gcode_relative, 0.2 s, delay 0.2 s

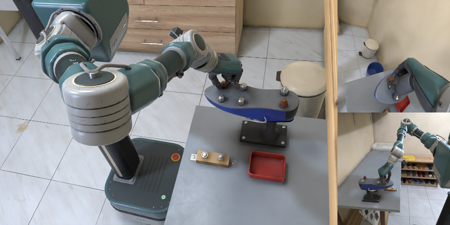R 419 -18 203, 1 0 -100, 73 69 0, 8, tips 17 31 124, 15 62 126, 7 45 63, -10 43 56, -22 41 51. Base. Camera 546 -635 896, -29 55 -78, 95 28 -16

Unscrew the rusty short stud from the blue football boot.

G91 G1 X-0.6 Y-0.5 Z0.5 A0.2 B0.4 C-21.8 S14.8
M100 (thumb) -0.5 -2.1 0.0
M100 (index) 0.9 2.5 -0.1
M100 (middle) 0.1 -3.1 5.0
M100 (ring) 0.1 -2.2 4.3
M100 (little) -0.4 -1.0 3.0
